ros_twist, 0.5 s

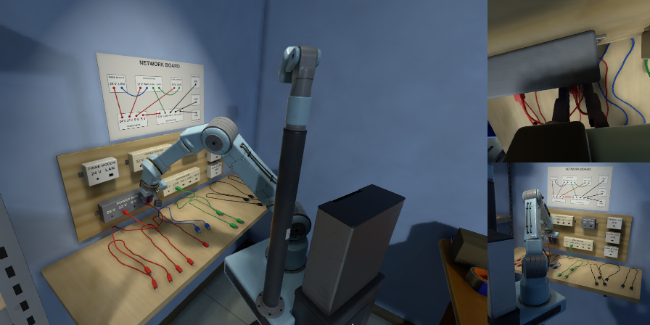R 512 418 978, 36 18 -91, 37 -93 -4, 19. Base. Camera -395 556 1496, 76 -54 -36, -56 -83 6

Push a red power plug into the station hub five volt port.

twist: {linear: {x: -0.035, y: -0.008, z: 0.027}, angular: {x: 0.00, y: 0.00, z: 0.07}}
gripper: {position: 0.019}
cmd_vel: {linear: {x: 0.000, y: 0.000}, angular: {z: 0.000}}
